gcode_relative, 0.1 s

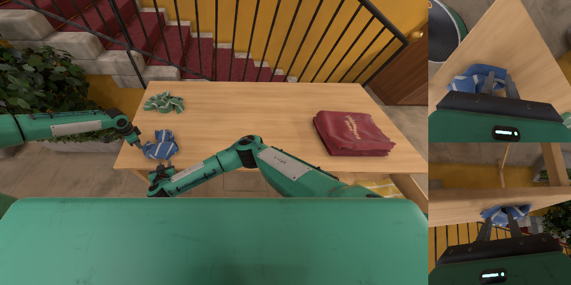R 419 250 868, 82 22 -53, -27 96 -2, 36. L 530 411 872, -1 -1 -100, 80 60 -1, 25. Base. Head 0 57. Camera 125 4 1532, 54 0 -84, 0 -100 0

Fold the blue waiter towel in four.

T1 G91 G1 X3.8 Y0.1 Z-5.5
T2 G91 G1 X-0.3 Y-0.4 Z-5.2 A0.0 B0.0 C-0.9 S25.0
